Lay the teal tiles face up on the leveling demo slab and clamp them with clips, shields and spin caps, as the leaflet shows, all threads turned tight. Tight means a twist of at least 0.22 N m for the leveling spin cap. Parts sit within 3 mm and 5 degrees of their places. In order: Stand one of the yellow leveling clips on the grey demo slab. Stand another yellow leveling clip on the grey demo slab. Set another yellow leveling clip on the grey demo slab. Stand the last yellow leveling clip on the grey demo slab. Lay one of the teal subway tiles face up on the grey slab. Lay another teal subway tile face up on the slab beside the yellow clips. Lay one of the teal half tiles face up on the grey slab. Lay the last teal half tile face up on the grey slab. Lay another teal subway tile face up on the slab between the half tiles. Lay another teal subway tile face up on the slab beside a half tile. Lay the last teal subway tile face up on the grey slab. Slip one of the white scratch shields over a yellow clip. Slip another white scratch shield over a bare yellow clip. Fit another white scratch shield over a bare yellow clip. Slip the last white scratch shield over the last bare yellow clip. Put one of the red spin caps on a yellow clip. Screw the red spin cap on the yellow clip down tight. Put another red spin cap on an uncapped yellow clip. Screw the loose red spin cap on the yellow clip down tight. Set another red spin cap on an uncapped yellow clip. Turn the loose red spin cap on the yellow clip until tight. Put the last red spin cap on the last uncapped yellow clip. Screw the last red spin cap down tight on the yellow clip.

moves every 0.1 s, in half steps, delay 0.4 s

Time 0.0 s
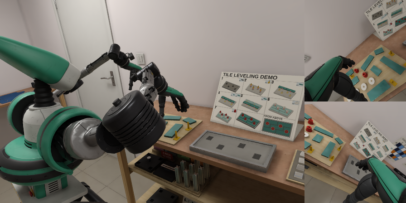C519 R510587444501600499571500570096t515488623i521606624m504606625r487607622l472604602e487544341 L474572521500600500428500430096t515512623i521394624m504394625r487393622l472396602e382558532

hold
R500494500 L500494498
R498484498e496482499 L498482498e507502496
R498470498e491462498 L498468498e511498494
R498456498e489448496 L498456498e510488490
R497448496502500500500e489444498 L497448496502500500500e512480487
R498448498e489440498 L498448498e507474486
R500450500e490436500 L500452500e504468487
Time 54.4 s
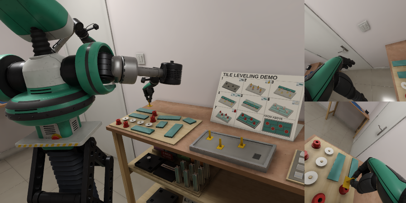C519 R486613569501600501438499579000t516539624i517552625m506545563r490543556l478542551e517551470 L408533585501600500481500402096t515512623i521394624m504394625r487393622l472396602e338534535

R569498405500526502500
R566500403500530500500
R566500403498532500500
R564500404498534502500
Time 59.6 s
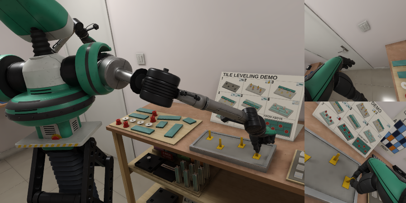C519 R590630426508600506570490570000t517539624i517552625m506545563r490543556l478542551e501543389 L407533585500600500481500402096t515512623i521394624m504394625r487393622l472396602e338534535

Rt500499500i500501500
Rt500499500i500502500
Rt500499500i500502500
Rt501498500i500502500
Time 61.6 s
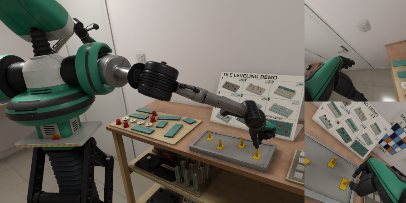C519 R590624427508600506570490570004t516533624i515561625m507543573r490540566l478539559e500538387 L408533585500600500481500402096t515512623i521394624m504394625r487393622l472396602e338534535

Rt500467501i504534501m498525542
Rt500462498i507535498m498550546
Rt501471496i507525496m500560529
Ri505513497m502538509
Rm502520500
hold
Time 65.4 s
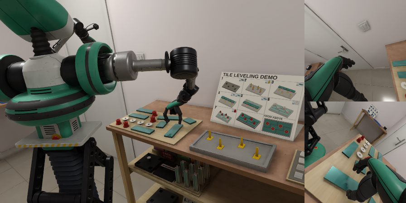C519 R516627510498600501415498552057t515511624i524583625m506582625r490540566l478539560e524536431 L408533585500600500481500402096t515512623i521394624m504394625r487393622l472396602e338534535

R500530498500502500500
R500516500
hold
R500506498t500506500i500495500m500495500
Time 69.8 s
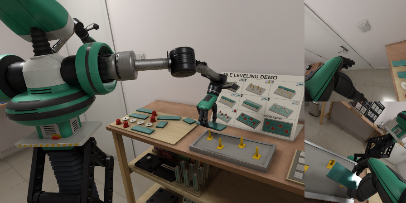C519 R558620475501600494422497437043t515515624i524572625m506572625r489542556l478541551e525537442 L408533585500600500481500402096t515512623i521394624m504394625r487393622l472396602e338534535

R500530500
hold
hold
hold
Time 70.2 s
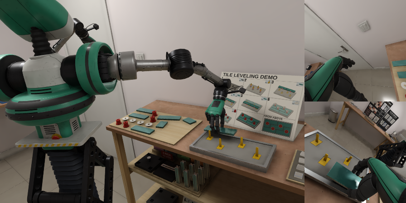C519 R567628473502600494434497425043t515515624i524572625m506572625r489542556l478541551e524540452 L408533585500600500481500402096t515512623i521394624m504394625r487393622l472396602e338534535

R497500495502498498500
R494504489
R494504491502498500500
R497502496
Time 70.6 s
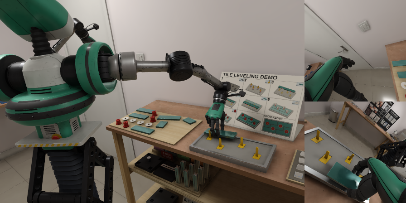C519 R567630473503600494434497425043t515515624i524572625m506572625r489542556l478541551e523542454 L408533585500600500481500402096t515512623i521394624m504394625r487393622l472396602e338534535

R498504500
R498508500
R496508503
R496506503
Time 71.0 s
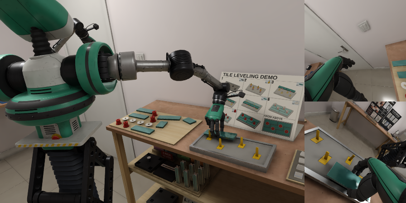C519 R566631472504600495435499424043t515515624i524572625m506572625r489542556l478541551e524541452 L408533585500600500481500402096t515512623i521394624m504394625r487393622l472396602e338534535

hold
R498500498t501516498i499492499m500493498
Rt500506500i500497500m500497500
Rt500499500i500501500m500501500
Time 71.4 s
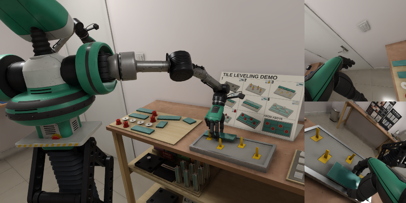C519 R565633472504600495435499424043t515515624i524572625m506572625r489542556l478541551e524542452 L408533585500600500481500402096t515512623i521394624m504394625r487393622l472396602e338534535

Rt500499500i500501500m500501500
Rt500498500i500502500m500502500
Rt500498500i500502500m500503500
Rt500494500i500507500m500507500r500499501l500499501
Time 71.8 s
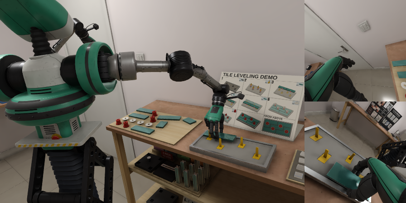C519 R565633472504600495435499424044t515514625i524573626m506573626r489542556l478541551e524542452 L407533585500600500481500402096t515512623i521394624m504394625r487393622l472396602e338534535

Rt500495500i500507500r501497503l500499504
Rr500498506l500499503
Rm500502500r500499505l501499506
Rt499500500
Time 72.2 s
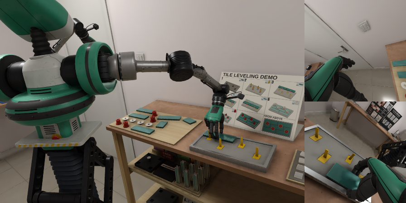C519 R565633472504600495435499424048t515512625i524575626m506576626r489542556l478541551e524542452 L407533585500600500481500402096t515512623i521394624m504394625r487393622l472396602e338534535

Rt500503500r500500502l501499504
Rt500504500r500500502
Rr500500502
Rt500504500r500500503l500500501
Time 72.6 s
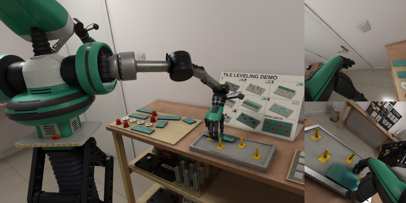C519 R565633472504600495435499424058t515508625i524581626m506581625r490540562l478540556e524542452 L408533585500600500481500402096t515512623i521394624m504394625r487393622l472396602e338534535

Rt500504500r500500503
Rt500505500r500501503
R502498498508500498500
R503496495519498494500t500506500
R504496497523498493500
R502500500t500500499r500500499
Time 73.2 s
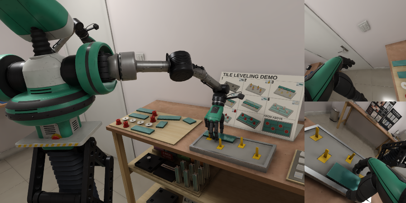C519 R565633472504600495435499424057t515509625i524581626m506581625r490540566l478539559e524542453 L408533585500600500481500402096t515512623i521394624m504394625r487393622l472396602e338534535

Rt500498500
R501502504
R503502505
R505500507
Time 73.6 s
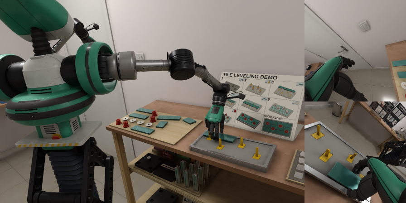C519 R566633472507600505436508424052t515514625i524581626m506581625r490541567l478539560e525539445 L408533585500600500481500402096t515512623i521394624m504394625r487393622l472396602e338534535

hold
hold
hold
R500500502
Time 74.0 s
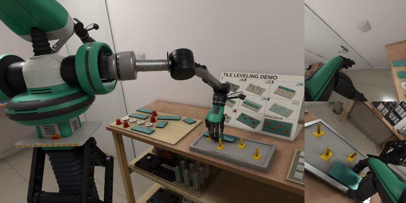C519 R566634473507600507436510424054t515513625i524581626m506581625r490540567l478539560e525539445 L408533585500600500481500402096t515512623i521394624m504394625r487393622l472396602e338534535

hold
hold
R500500500r500499499
R500490500
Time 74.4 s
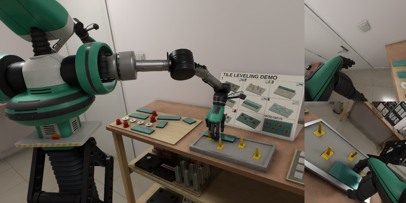C519 R567633473507600507436510424054t515512625i524582626m506582626r490540566l478539560e525539446 L408533585500600500481500402096t515512623i521394624m504394625r487393622l472396602e338534535

R500464498
R498438498500498500500t500498500i500501500m500501500
R496424503500496500500r500501500
R485428515500486500500
R461456538498466500500
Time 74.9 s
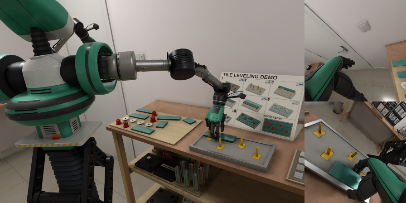C519 R567632474507600507436510424054t515512625i524582626m506582626r490540566l478539560e525539446 L408533585500600500481500402096t515512623i521394624m504394625r487393622l472396602e338534535

R440484559498448498500
R430496569498440498500
R430496567496440501500
R429496565496442501500
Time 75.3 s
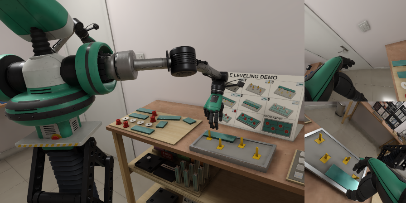C519 R565618475506599508442510419057t515511625i524583626m506583626r490540566l478539560e525536438 L407533585500600500481500402096t515512623i521394624m504394625r487393622l472396602e338534535

R429498565498442500500
R429498565498440500500e500496541
R429498565498440500500e498496549
R432496567498440500500e496494550
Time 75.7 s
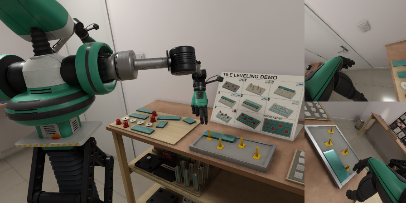C519 R551617489503600507479508403057t515511625i524583626m506583626r490540566l478539560e525535440 L408533585500600500481500402096t515512623i521394624m504394625r487393622l472396602e338534535

R430498567498442500500
R430498567498442498500
R429500565498442498500
R429500565498440498500
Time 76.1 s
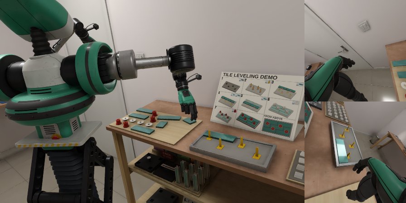C519 R537617503500600506521506402057t515511625i524583626m506583626r490540566l478539560e525535448 L408533585500600500481500402096t515512623i521394624m504394625r487393622l472396602e338534535

R429500565500440498500
R429498565500440498500
R429500565500442498500
R431500565500442498500e475490558
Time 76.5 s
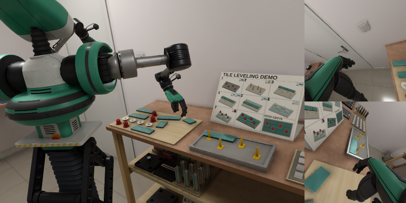C519 R523617516499600504559504419057t515511625i524583626m506583626r490540566l478539560e523534459 L408533585500600500481500402096t515512623i521394624m504394625r487393622l472396602e338534535

R431500565500440498500e473490556
R430498567500440498500
R429498565500440500500
R429500565500442500500
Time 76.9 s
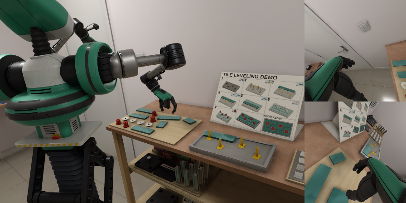C519 R509617530499600502587502450057t515511625i524583626m506583626r490540566l478539560e519534470 L408533585500600500481500402096t515512623i521394624m504394625r487393622l472396602e338534535

R429502565502442498500
R429502565502440498500
R431502565502440498500
R431500565502440498500
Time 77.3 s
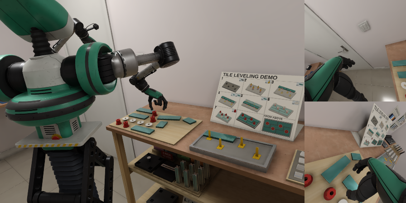C519 R495617544499600500600501491057t515511625i524583626m506583626r490540566l478539560e513533481 L407533585500600500481500402096t515512623i521394624m504394625r487393622l472396602e338534535

R431502565502442500500
R429502565504442499500
R433506562504442499500
R438518557504446499500
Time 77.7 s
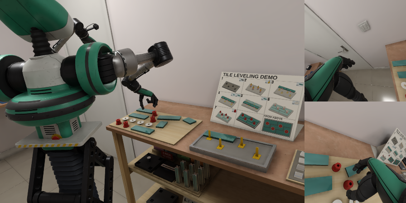C519 R481617557501600500595499532057t515511625i524583626m506583626r490540566l478539560e507533490 L407533585500600500481500402096t515512623i521394624m504394625r487393622l472396602e338534535

R452532546502458500500
R471542526502476500500
R490540510502490502500
R500526502
